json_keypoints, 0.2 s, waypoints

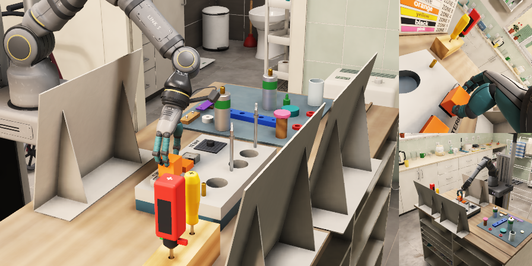R 519 -90 113, 0 0 -100, 0 -100 0, 35, tips 13 14 105, 18 62 105, 4 62 105. Base. Camera 1145 -1138 689, -43 81 -39, 89 46 -1
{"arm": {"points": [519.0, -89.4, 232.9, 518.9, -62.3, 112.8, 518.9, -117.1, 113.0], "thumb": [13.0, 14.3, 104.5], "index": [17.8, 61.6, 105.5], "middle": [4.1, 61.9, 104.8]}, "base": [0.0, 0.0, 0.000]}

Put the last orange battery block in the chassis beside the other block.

{"arm": {"points": [518.3, -90.9, 226.9, 517.4, -70.4, 106.9, 517.4, -110.7, 106.8], "thumb": [13.7, 30.8, 101.6], "index": [16.8, 51.2, 103.3], "middle": [4.3, 54.2, 102.4]}, "base": [0.0, -0.2, 0.000]}
